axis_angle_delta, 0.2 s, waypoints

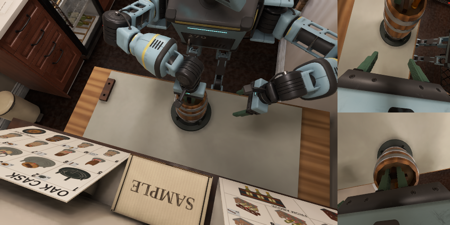R 478 -3 228, 0 0 -100, -1 -100 0, 18. L 458 187 241, -2 -49 -87, -100 0 2, 84. Base. Camera 790 72 929, -31 -19 -93, -27 96 -11

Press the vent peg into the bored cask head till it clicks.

right position: 0.0 0.0 -0.9; rotation: -0.07 0.94 0.34 0.3; gripper: 0.0
left position: 0.0 0.0 0.0
base: 0.0 0.0 0.0
